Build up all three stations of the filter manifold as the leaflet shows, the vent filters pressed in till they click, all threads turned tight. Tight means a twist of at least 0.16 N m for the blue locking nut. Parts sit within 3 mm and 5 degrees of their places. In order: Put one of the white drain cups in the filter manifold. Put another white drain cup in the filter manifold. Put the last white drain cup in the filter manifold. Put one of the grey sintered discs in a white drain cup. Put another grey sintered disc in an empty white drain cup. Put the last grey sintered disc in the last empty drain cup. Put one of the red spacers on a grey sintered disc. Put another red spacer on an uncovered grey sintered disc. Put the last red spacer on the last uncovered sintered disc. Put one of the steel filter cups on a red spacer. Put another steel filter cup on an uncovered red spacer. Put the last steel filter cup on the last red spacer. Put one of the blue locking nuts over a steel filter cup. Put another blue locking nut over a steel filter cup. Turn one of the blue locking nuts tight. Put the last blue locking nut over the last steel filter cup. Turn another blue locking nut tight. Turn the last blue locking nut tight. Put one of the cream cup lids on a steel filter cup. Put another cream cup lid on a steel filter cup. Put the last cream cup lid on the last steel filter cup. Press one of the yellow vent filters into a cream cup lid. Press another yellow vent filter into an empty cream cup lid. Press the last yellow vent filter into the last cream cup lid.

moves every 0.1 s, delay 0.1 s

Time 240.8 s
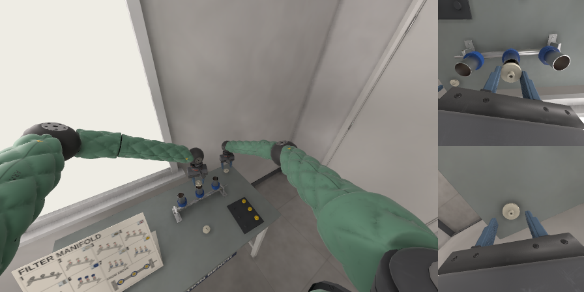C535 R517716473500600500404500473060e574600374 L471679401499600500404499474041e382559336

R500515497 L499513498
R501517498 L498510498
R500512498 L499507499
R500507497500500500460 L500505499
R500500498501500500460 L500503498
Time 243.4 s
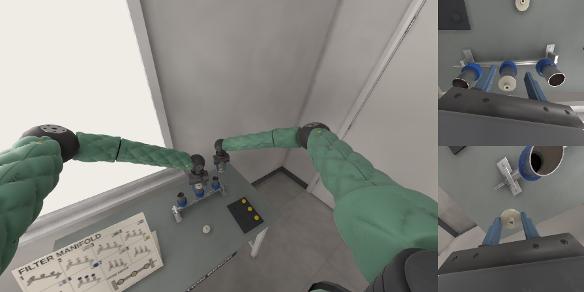C535 R504689439500600501404500473041e599578375 L474684390500600500404500473060e381560335

R483470456e501491501 L511529457
R484474458e500492501 L512531455
R488486467e495498502 L511530458
R491495477 L510531458
R494501487 L510530463
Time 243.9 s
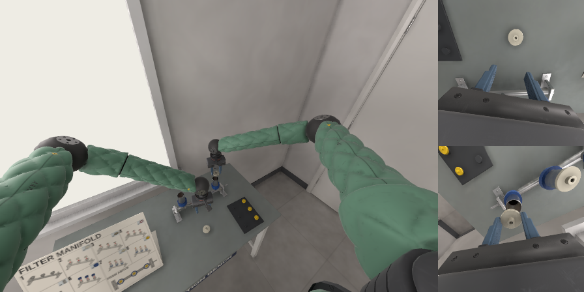C535 R497677419500600500404500473041e604569375 L480701367500600500404500473060e382570336

R497503495 L508530468e511526501
R499502498 L505524478
L503518487
L501511493e501517497
L500505496e497516495
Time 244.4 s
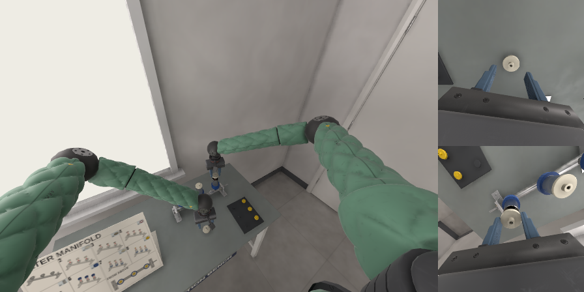C535 R496678417500600500404500473041e604570375 L484715355500600500404500473060e386582335

Le497511496
R499498499
hold
hold
hold
hold
